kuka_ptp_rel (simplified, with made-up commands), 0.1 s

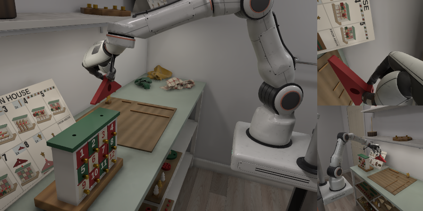R joints -28 25 88 -83 71 21, 718 111 1144, 5 -71 -70, 100 4 2, 4, tips 21 49 176, 22 84 178, 9 64 90, -14 60 79, -31 60 72. Torso joints 568. Base. Camera 232 948 1427, 27 -88 -38, -94 -32 7

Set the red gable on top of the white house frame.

PTP_REL {A1 -2.00, A2 -1.76, A3 0.83, A4 -0.86, A5 2.81, A6 -0.43}
GRIP(0.0)
